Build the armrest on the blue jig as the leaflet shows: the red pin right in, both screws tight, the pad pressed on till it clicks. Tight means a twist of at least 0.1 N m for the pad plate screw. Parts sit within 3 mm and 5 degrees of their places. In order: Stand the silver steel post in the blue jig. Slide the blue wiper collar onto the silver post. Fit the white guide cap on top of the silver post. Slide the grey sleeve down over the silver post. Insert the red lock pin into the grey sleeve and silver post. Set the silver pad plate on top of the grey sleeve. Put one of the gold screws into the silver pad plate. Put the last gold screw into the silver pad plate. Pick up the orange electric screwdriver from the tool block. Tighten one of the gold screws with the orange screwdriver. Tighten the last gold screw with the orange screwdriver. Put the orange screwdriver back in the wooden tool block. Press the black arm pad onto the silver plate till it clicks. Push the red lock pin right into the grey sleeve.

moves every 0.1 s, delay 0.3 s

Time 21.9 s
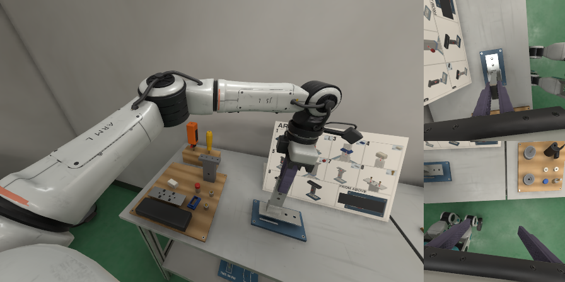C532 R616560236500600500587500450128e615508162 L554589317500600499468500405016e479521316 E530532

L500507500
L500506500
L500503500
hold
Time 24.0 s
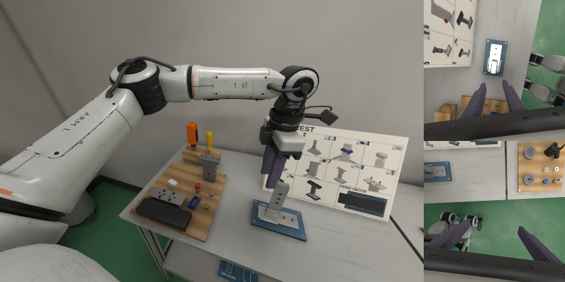C532 R616560236500600500587500450128e615508162 L540582320501600500499500400044e464516320 E530532

L452519509499477501500
L453519508500477501500e457506497
L453519508500477501500e457507494
L453519509500477501500e457511492
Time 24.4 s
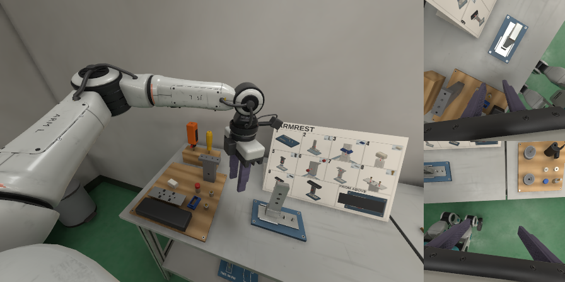C532 R616560236500600500587500450128e615508162 L519591324501600500535500406044e443519323 E530532

L454521509499477501500e459513490
L462528507499476501500e467514491
L471533505500477501500e476515493
L483530502500482501500e488512497
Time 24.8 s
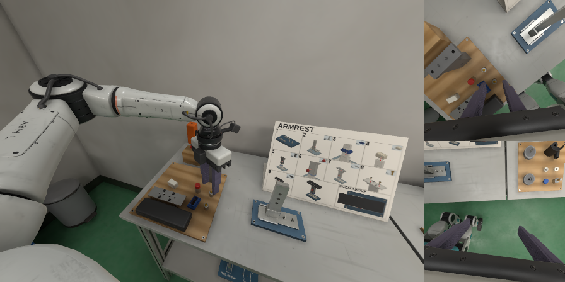C532 R616561236500600500587500450128e615508162 L498600328501600500566500424044e423523321 E530532

L494523501500488500500e497507500
L499513501501494500500
hold
hold
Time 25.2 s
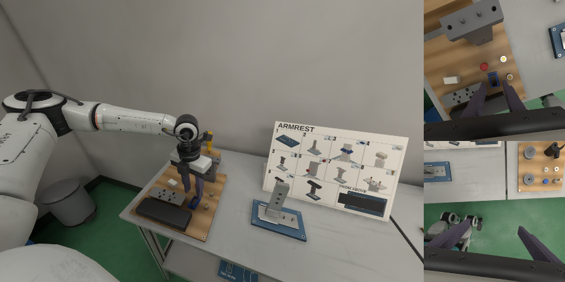C532 R616560236500600500587500450128e615508162 L485613330500600499587499450044e412529318 E530532

hold
hold
L500509499
L500518499
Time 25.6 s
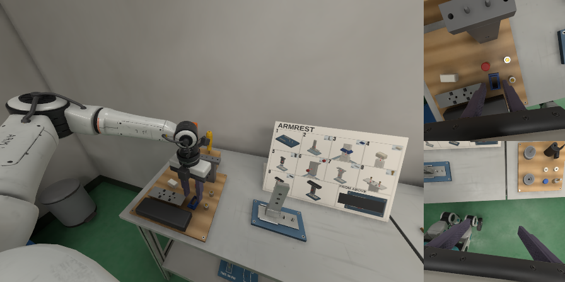C532 R616561236500600500587500450128e615508162 L484616331500600500589500455044e412530318 E530532

L501521499499500500500
L501518500
L500511500
hold
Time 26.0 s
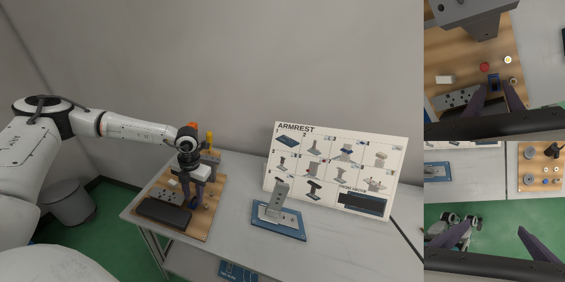C532 R616560236500600500587500450128e615508162 L484621330500600500589500455044e413532318 E530532

hold
L500500500500500500460
L500500500500500500460
L500500500500500500460
hold
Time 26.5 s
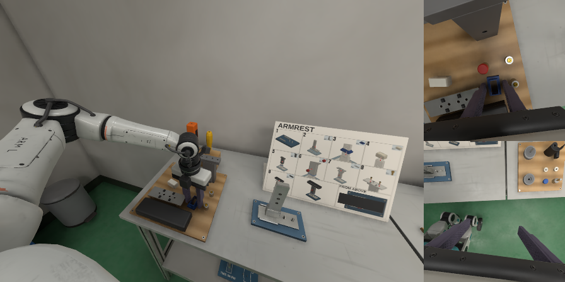C532 R616560236500600500587500450128e615508162 L484625330500600499589500455044e414534319 E530532

L500500500500500500467
hold
hold
hold
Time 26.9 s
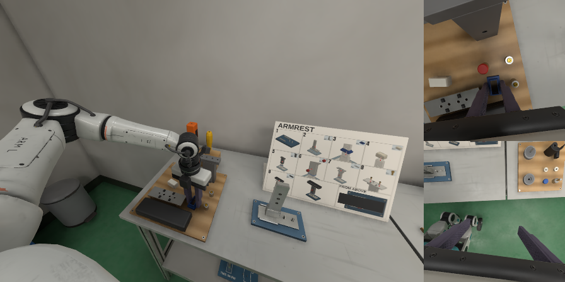C532 R616561236500600500587500450128e615508162 L484625330500600499589500455031e414534319 E530532

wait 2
L500489500500502500500
L503477499500505500500
L514469497500511501500
L526467496500518501500
L535469495500520500500
L539471493500520500500e535482508
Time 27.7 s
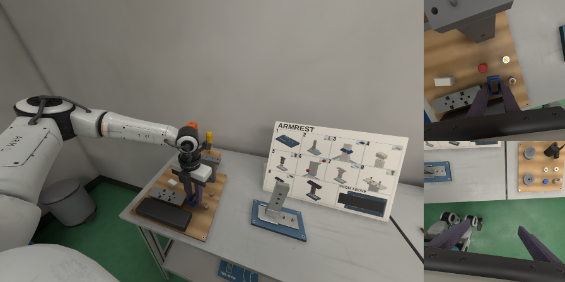C532 R616560236500600500587500450128e615508162 L486618330500600500587500450031e413532319 E530532

L541472492500521500500e538481506
L542473493500521500500
L542473493500520500500
L542472493500520499500
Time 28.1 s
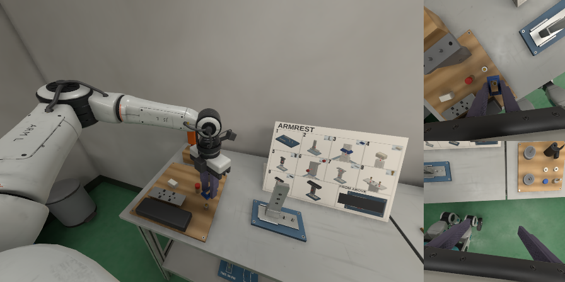C532 R616561236500600500587500450128e615508162 L501605327499600500567500426031e426525322 E530532

L542473493500520499500
L541473493500520500500
L542473492500520500500
L542473493500520499500
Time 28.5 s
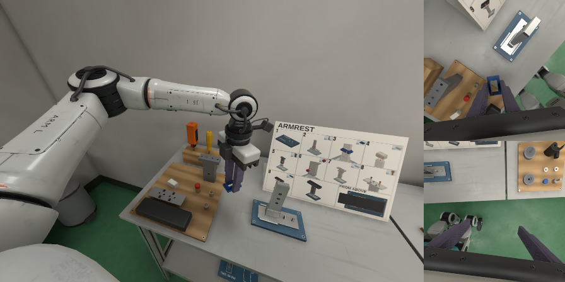C532 R616560236500600500587500450128e615508162 L520592324499600500540500408031e443519323 E530532

L542473493500521499500
L541476493501521500500
L536488493501523500500
L530502495501524500500
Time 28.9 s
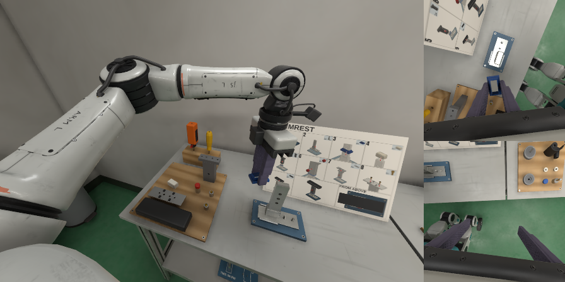C532 R616560236500600500587500450128e615508162 L539580320499600499510499400031e462515320 E530532

L518514498500519499500
L507518499500512499500
L501512500500506499500
hold
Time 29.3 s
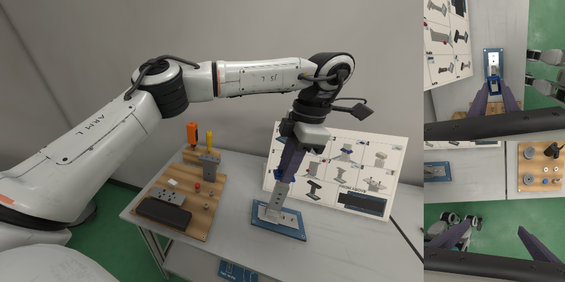C532 R616560236500600500587500450128e615508162 L554577317498600500475500403031e479516314 E530532

L500500500
hold
L500501500
L500504500
L500508500
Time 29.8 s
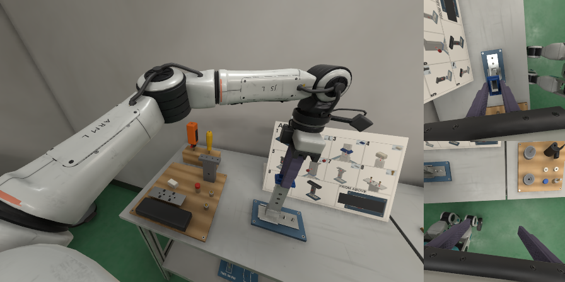C532 R616560236500600500587500450128e615508162 L554581317500600500468500405031e480518315 E530532

L500509500
L500509500
L499511500
L500514500e500502501
